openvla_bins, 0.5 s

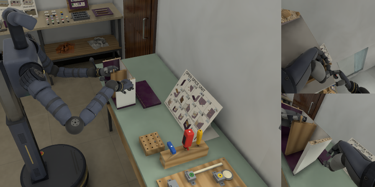R -92 -20 1665, 11 53 84, 59 -71 37, 8, tips 15 31 124, 15 63 125, 6 44 74, -10 41 66, -22 39 60. L -179 -153 1751, 48 26 -84, -85 35 -38, 0, tips 18 -35 106, 19 -54 107, 7 -44 69, -10 -41 61, -21 -40 56. Base. Camera 2086, 1 -78 -63

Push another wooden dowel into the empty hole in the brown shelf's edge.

128 128 128 128 128 128 22 128 128 128 128 128 128 128 128 128 128 128 128 128 128 128 128 126 126 128 128 128 27 128 137 130 127 118 129 128 128 129 128 128 129 128 128 129 128 128 128
